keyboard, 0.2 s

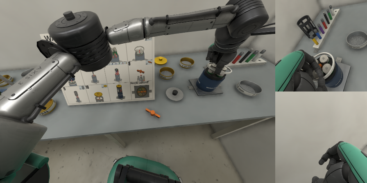R 175 -305 258, 12 82 56, 19 -58 80, 17, tips 15 24 124, 15 70 126, 6 43 74, -10 40 66, -22 39 60. L 299 259 290, 9 99 -12, -59 -5 -81, 0, tips 17 -37 107, 19 -52 108, 7 -45 63, -10 -42 56, -22 -42 50. Base. Head 13 38. Camera 383, -4 78 62, 100 6 0

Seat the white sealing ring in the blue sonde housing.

L> f5 index 0 0 -1
